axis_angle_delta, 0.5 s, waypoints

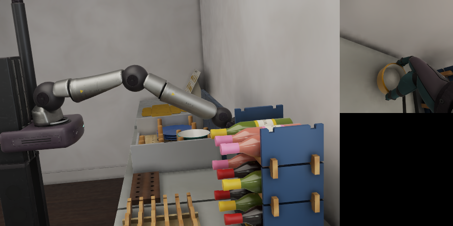R 822 -126 63, 0 0 -100, 94 -33 0, 90, tips 15 -6 125, 24 99 125, 6 99 125, -10 42 57, -22 41 52. Base. Camera 496 -1394 556, 2 98 -19, 100 -3 -8

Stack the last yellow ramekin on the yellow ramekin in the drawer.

position: -0.1 0.0 9.6; rotation: 0.81 0.58 0.09 0.5; gripper: 7.5; thumb: 0.1 2.8 0.2; index: -0.2 -1.5 0.2; middle: 0.0 -1.4 0.0; ring: 0.0 0.0 0.0; little: 0.0 0.1 -0.1
base: 0.0 -0.1 0.0
